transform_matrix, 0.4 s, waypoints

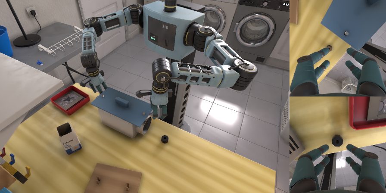R 484 -122 58, -9 0 -100, 2 -100 0, 42, tips 18 -29 131, 19 29 131, -19 29 132, -19 -29 131. L 443 281 174, -3 -6 -100, -63 -77 6, 41, tips 19 29 131, 19 -28 131, -19 -29 131, -19 28 131. Base. Camera 842 609 756, -50 -51 -69, -71 71 -1
right matrix: 0.996 0.025 -0.088 0.484 0.024 -1.000 -0.004 -0.122 -0.088 0.002 -0.996 0.058; gripper: 0.042; thumb: 0.018 -0.029 0.131; index: 0.019 0.029 0.131; middle: -0.019 0.029 0.132; ring: -0.019 -0.029 0.131
left matrix: 0.774 -0.633 -0.027 0.443 -0.633 -0.772 -0.056 0.281 0.014 0.060 -0.998 0.174; gripper: 0.041; thumb: 0.019 0.029 0.131; index: 0.019 -0.028 0.131; middle: -0.019 -0.029 0.131; ring: -0.019 0.028 0.131
base: 0.000 0.000 0.000

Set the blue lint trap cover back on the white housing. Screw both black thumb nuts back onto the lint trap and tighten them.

right gripper: 0.041; middle: -0.019 0.029 0.131
left matrix: 0.954 -0.287 -0.086 0.422 -0.285 -0.958 0.026 0.342 -0.090 -0.001 -0.996 0.057; ring: -0.019 0.029 0.131
